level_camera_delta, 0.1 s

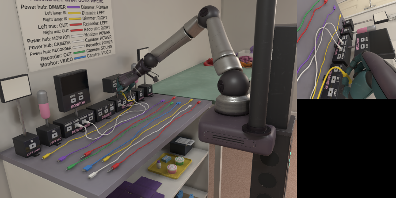R -161 375 1301, -45 83 34, -70 -9 -71, 1, tips 19 34 106, 19 56 108, 7 45 63, -10 43 56, -22 42 51. Base. Camera 519, -1 30 95, 100 5 0

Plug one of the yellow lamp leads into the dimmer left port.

R463566503499479502499t501509495i502493495m500499501r500500500l500500500
